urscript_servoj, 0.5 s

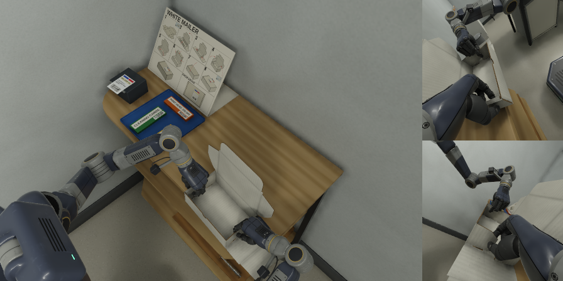R joints 34 53 -40 64 99 -97 -63, 515 -122 885, -14 48 -87, 10 88 47, 0, tips 14 44 122, 16 56 125, 6 45 63, -10 43 55, -22 42 51. L joints 30 66 -56 81 82 -93 -42, 509 95 893, -1 7 -100, -11 99 7, 1, tips 16 -34 123, 18 -52 121, 6 -48 69, -10 -40 60, -21 -40 54. Torso joints 476. Base. Camera 138 -393 2019, 41 43 -80, 73 -68 0
servoj([0.5881, 0.9280, -0.6938, 1.1226, 1.7321, -1.6892, -1.1075]) # right
rq_move(255) # right
set_thumb([0.014, 0.044, 0.122]) # right
set_index([0.016, 0.056, 0.125]) # right
set_middle([0.006, 0.045, 0.063]) # right
set_ring([-0.010, 0.043, 0.055]) # right
set_little([-0.022, 0.042, 0.051]) # right
servoj([0.5278, 1.1573, -0.9707, 1.4102, 1.4247, -1.6197, -0.7358]) # left
rq_move(252) # left
set_thumb([0.016, -0.034, 0.123]) # left
set_index([0.018, -0.052, 0.121]) # left
set_middle([0.006, -0.048, 0.069]) # left
set_ring([-0.010, -0.040, 0.060]) # left
set_little([-0.021, -0.040, 0.054]) # left
set_torso([0.476])
set_base([0.000, 0.000, 0.0000])

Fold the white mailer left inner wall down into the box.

servoj([0.5839, 0.9209, -0.6958, 1.1038, 1.7368, -1.6971, -1.1117]) # right
set_thumb([0.019, 0.071, 0.108]) # right
set_index([0.022, 0.025, 0.108]) # right
set_middle([0.006, 0.045, 0.062]) # right
set_ring([-0.011, 0.042, 0.056]) # right
servoj([0.5799, 1.0845, -0.9211, 1.4351, 1.4656, -1.5768, -0.7910]) # left
rq_move(255) # left
set_thumb([0.020, -0.063, 0.109]) # left
set_index([0.020, -0.038, 0.114]) # left
set_middle([0.006, -0.047, 0.066]) # left
set_ring([-0.011, -0.042, 0.057]) # left
set_little([-0.021, -0.041, 0.051]) # left
set_base([0.000, 0.000, -0.0001])
